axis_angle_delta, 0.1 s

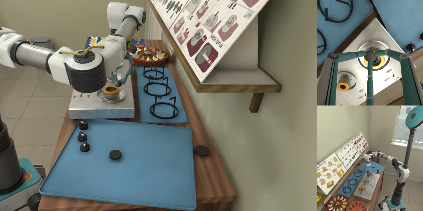R 473 -338 146, 0 0 -100, -95 33 0, 26, tips 0 -19 198, 17 10 199, -17 10 199. Base. Camera -122 -1160 665, 61 59 -53, 72 -69 8

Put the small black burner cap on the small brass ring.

position: 3.3 7.0 0.1; rotation: 0.09 -0.16 0.98 0.4; gripper: 1.2; thumb: 0.0 1.2 -0.3; index: -1.7 -0.8 -0.6; middle: 1.6 -1.0 -0.6
base: 0.0 0.0 0.0
